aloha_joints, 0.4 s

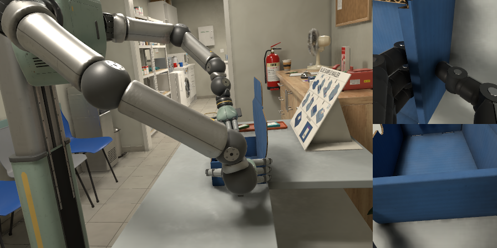R joints 55 29 -87 42 -43 62 105, 580 -112 41, -4 95 -32, 100 4 0, 126, tips 0 -87 137, 23 90 136, 0 85 139, -23 84 140. L joints 81 40 -115 92 -33 2 51, 563 115 48, 15 -45 -88, 3 89 -45, 3, tips 0 8 140, 23 -13 145, 0 -12 145, -23 -12 145. Torso joints 828. Base. Camera 604 -986 393, -18 96 -22, 98 16 -10
[1.418, 0.693, -2.001, 1.605, -0.583, 0.040, 0.884, 0.02, 0.000, 0.008, 0.140, 0.023, -0.013, 0.145, 0.000, -0.012, 0.145, -0.023, -0.012, 0.145, 0.968, 0.514, -1.524, 0.738, -0.748, 1.075, 1.840, 1.00, 0.000, -0.087, 0.137, 0.023, 0.090, 0.136, 0.000, 0.085, 0.139, -0.023, 0.084, 0.140, 0.828, 0.000, 0.000, 0.000]

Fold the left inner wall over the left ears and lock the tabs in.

[1.400, 0.709, -1.992, 1.595, -0.554, 0.072, 0.870, 0.00, 0.000, -0.008, 0.134, 0.023, -0.002, 0.139, 0.000, 0.002, 0.139, -0.023, 0.008, 0.135, 0.962, 0.508, -1.521, 0.729, -0.748, 1.075, 1.849, 1.00, 0.000, -0.061, 0.148, 0.023, 0.089, 0.136, 0.000, 0.066, 0.147, -0.023, 0.056, 0.150, 0.828, 0.000, 0.000, 0.000]
